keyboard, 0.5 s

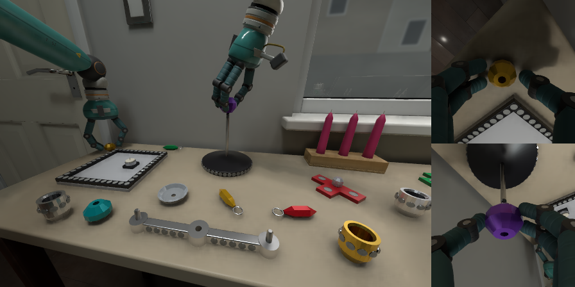R 34 32 382, -30 92 26, -66 0 -75, 35, tips 0 -26 145, 12 25 146, -12 26 146. L -365 178 484, 0 100 0, 83 1 56, 36, tips 0 27 145, 12 -26 146, -12 -26 146. Base. Head 10 20. Camera 202, 0 34 94, 100 0 0

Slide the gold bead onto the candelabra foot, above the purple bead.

R> f6 x15 L> f4 x23 thumb 0 -2 0 index 0 5 0 middle 0 3 0
